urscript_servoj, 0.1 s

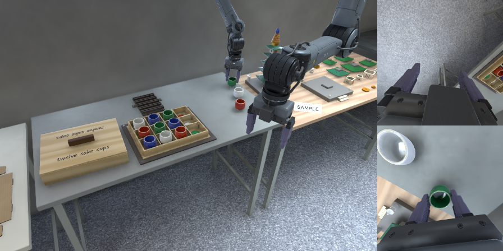R joints -43 34 -63 74 27 -23 -146, -198 -257 46, 0 0 -100, 35 -94 0, 50. L joints -3 1 -8 101 7 -98 2, 415 207 268, 0 0 -100, 0 -100 0, 94. Torso joints 753. Base. Camera 1028 411 770, -62 -50 -61, -62 78 0
servoj([-0.7534, 0.5977, -1.0982, 1.2905, 0.4771, -0.4059, -2.5530]) # right
rq_move(120) # right
servoj([-0.0451, 0.0238, -0.1431, 1.7628, 0.1189, -1.7157, 0.0264]) # left
rq_move(0) # left
set_torso([0.753])
set_base([0.000, 0.000, 0.0000])

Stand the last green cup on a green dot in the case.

servoj([-0.7568, 0.6025, -1.0990, 1.2999, 0.4803, -0.4096, -2.5545]) # right
rq_move(146) # right
set_base([0.000, 0.000, -0.0001])
